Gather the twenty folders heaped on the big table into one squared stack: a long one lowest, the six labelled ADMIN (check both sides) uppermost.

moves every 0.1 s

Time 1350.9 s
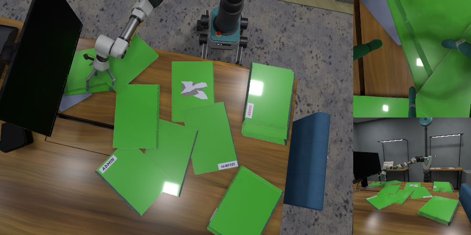C576 R394843384467588467562547563126t500431700i560534700m440535699e475785482

hold
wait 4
R502500503
Ri501501500
hold
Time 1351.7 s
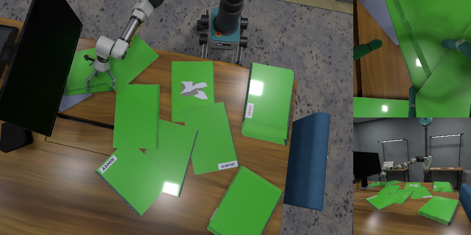C576 R394845384467588467562547563125t500431700i559534700m440535699e475786482

hold
R506501505
R511501509500499500500i502502499
R519501512499496500500
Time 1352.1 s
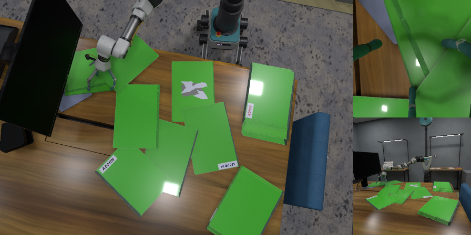C576 R396845385467588467561547563126t500431700i561534699m440535699e473788485

R525501512499494499500
R530501513500492500500i500502500
R531499513500491500500
R524492511
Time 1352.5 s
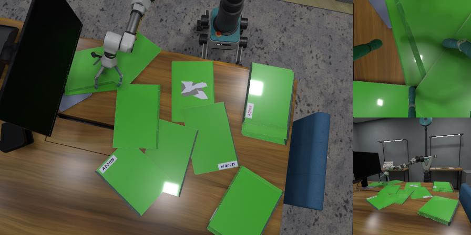C576 R405845389469588464555547569126t500431700i561535699m440534699e468793497

R517484508499496500500i499502501
R523478505496495502500i499500501
R538478503491492505500
R555487503485488509500i499499500e479498559
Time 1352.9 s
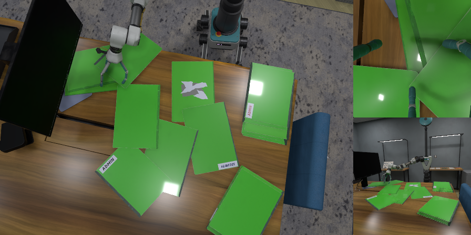C576 R414838390469584456549554569126t500431700i560536700m440535699e464794506

R570497502481484512500i500499500e480495567
R581507501479481512500e485496564
R586510500477479510500e494505555
R584511499476479509500
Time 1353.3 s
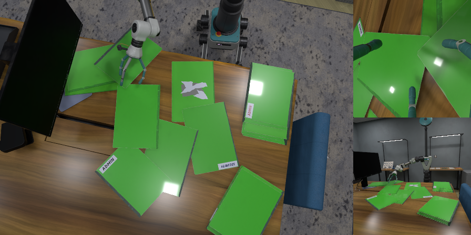C576 R439838388469566431526575561126t500431700i560535700m440535699e459794528

R578510499477480507500
R565509500480483506500
R549506500485487504500
R529504501490492502500
